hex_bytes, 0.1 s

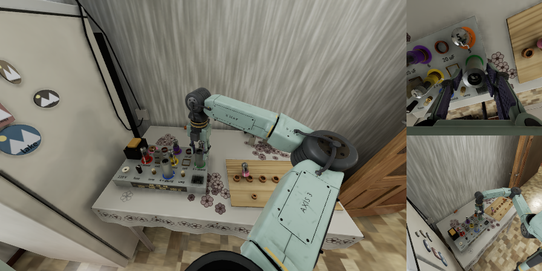R -16 432 432, 0 100 0, 91 0 -42, 50. Base. Head 20 38. Camera 565, 0 62 79, 100 0 0

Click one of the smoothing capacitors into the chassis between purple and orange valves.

80380A7BB800800800954800800800800800
